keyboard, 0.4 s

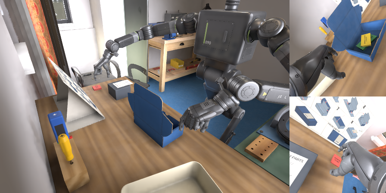R -295 455 1025, 1 100 0, -85 1 -52, 49, tips 15 3 124, 15 91 125, 6 43 74, -10 41 66, -21 40 59. L 178 415 463, -14 99 -1, 99 14 5, 47, tips 15 -5 125, 15 -89 125, 7 -44 74, -10 -41 66, -22 -40 59. Base. Camera 553, 0 51 86, 100 0 0

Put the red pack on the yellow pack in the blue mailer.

R> a43 f17 w16 e2 x1 L> a1
